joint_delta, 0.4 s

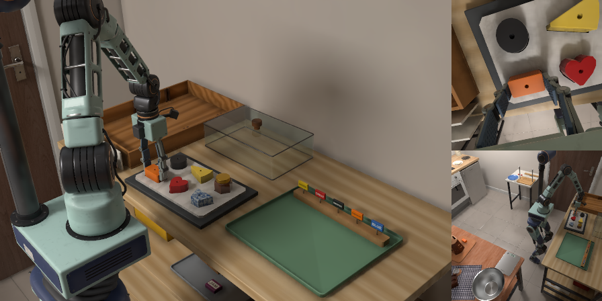R joints -57 31 -21 118 19 34 19, 357 268 50, 0 0 -100, 6 -100 0, 67. Torso joints 396. Base. Camera -410 -1037 947, 55 68 -49, 76 -65 -5

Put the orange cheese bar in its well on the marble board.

R502502501500501498499512 B500500500
